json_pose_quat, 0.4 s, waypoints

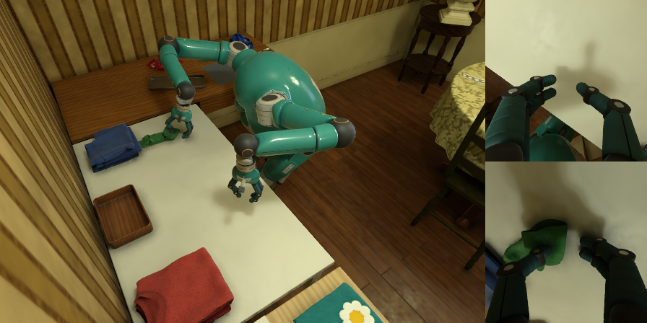R 452 -7 24, 26 -11 -96, -88 37 -29, 41, tips 0 -30 145, 12 29 146, -12 28 146. L 285 500 102, 0 -1 -100, 85 -52 1, 30, tips 0 24 146, 12 -23 146, -12 -23 147. Base. Camera 492 1160 958, -20 -68 -71, -96 29 -1
{"right": {"position": [0.452, -0.007, 0.024], "rotation": [0.078, -0.547, 0.824, -0.121], "gripper": 0.041, "thumb": [0.000, -0.030, 0.145], "index": [0.012, 0.029, 0.146], "middle": [-0.012, 0.028, 0.146]}, "left": {"position": [0.285, 0.500, 0.102], "rotation": [0.005, 0.872, 0.490, -0.004], "gripper": 0.030, "thumb": [0.000, 0.024, 0.146], "index": [0.012, -0.023, 0.146], "middle": [-0.012, -0.023, 0.147]}, "base": [0.000, 0.000, 0.000]}

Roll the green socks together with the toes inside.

{"right": {"position": [0.457, -0.009, 0.022], "rotation": [0.095, -0.544, 0.820, -0.147], "gripper": 0.031, "thumb": [0.000, -0.023, 0.145], "index": [0.012, 0.023, 0.146], "middle": [-0.012, 0.023, 0.146]}, "left": {"thumb": [0.000, 0.024, 0.145]}}
